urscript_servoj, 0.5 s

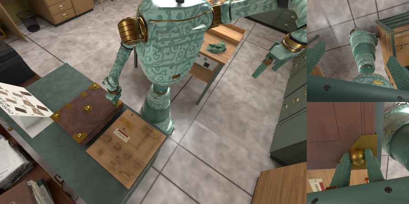R joints -47 -12 39 126 51 -98 133, 28 -378 98, 0 0 -100, -62 78 0, 25. L joints 132 34 -113 89 161 -114 86, 445 195 598, 0 0 -100, 0 -100 0, 110. Torso joints 578. Base. Camera 638 -447 1008, -46 29 -84, 41 91 8
servoj([-0.8162, -0.2060, 0.6731, 2.2056, 0.8896, -1.7160, 2.3238]) # right
rq_move(196) # right
servoj([2.3109, 0.5939, -1.9774, 1.5496, 2.8098, -1.9877, 1.5042]) # left
rq_move(0) # left
set_torso([0.578])
set_base([0.000, 0.000, 0.0000])

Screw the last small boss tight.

servoj([-0.8107, -0.2143, 0.6830, 2.2039, 0.8897, -1.7185, 2.3460]) # right
rq_move(162) # right
set_base([0.000, 0.000, 0.0002])
